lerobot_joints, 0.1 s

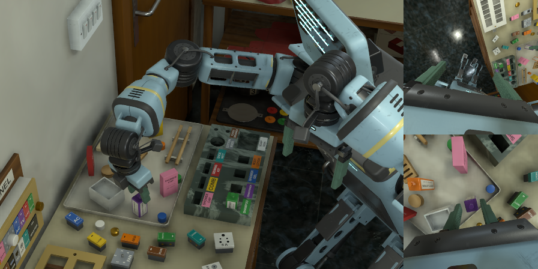R joints 134 32 -111 73 -70 93 22, 577 -253 77, -23 -7 -97, -27 96 0, 42. L joints 170 32 -88 88 133 -115 80, 399 159 434, 0 -1 -100, 22 -98 1, 110. Torso joints 338. Base. Camera 1053 807 1255, -40 -65 -64, -86 51 3
{"right_j1.pos": 134.4, "right_j2.pos": 31.9, "right_j3.pos": -110.5, "right_j4.pos": 73.2, "right_j5.pos": -70.3, "right_j6.pos": 93.3, "right_j7.pos": 22.4, "right_grip.pos": 39, "left_j1.pos": 169.5, "left_j2.pos": 31.6, "left_j3.pos": -87.9, "left_j4.pos": 88.4, "left_j5.pos": 133.1, "left_j6.pos": -115.1, "left_j7.pos": 80.2, "left_grip.pos": 100, "t1.pos": 337.6, "forward.pos": 0.0, "left.pos": 0.0, "turn_left.pos": 0.0}

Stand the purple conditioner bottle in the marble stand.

{"right_j1.pos": 134.3, "right_j2.pos": 31.4, "right_j3.pos": -113.3, "right_j4.pos": 73.3, "right_j5.pos": -69.4, "right_j6.pos": 90.4, "right_j7.pos": 22.0, "right_grip.pos": 39, "left_j1.pos": 169.7, "left_j2.pos": 31.5, "left_j3.pos": -87.9, "left_j4.pos": 88.2, "left_j5.pos": 133.2, "left_j6.pos": -115.2, "left_j7.pos": 80.1, "left_grip.pos": 100, "t1.pos": 336.3, "forward.pos": -0.1, "left.pos": 0.1, "turn_left.pos": 0.0}
